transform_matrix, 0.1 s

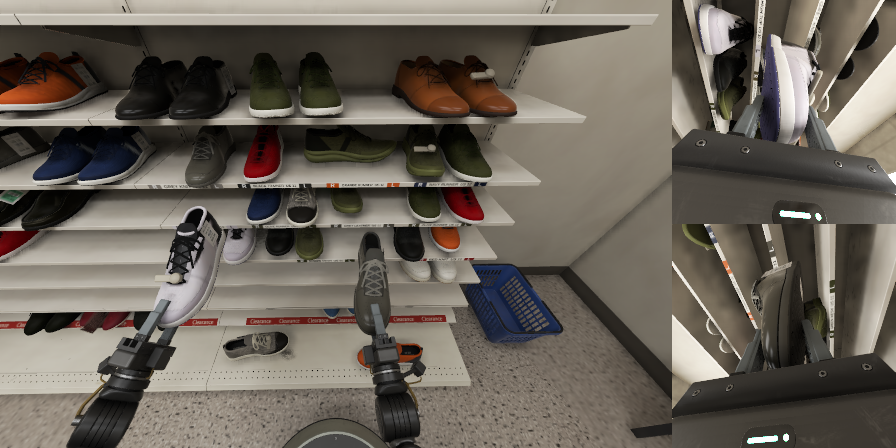R 416 -99 804, 98 12 14, 13 2 -99, 47. L 395 389 869, 95 -20 24, -24 2 97, 53. Base. Head 0 42. Camera 135 0 1374, 74 0 -67, 0 -100 0
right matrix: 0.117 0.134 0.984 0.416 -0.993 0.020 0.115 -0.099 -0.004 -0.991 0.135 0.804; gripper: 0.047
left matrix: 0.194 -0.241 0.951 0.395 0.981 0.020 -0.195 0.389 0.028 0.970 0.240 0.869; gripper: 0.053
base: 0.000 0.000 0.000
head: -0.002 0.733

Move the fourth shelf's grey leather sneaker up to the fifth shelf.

right matrix: 0.169 0.176 0.970 0.417 -0.986 0.028 0.166 -0.135 0.002 -0.984 0.178 0.857; gripper: 0.037
left matrix: 0.194 -0.260 0.946 0.395 0.981 0.022 -0.195 0.388 0.030 0.965 0.259 0.870; gripper: 0.043
head: 0.000 0.733
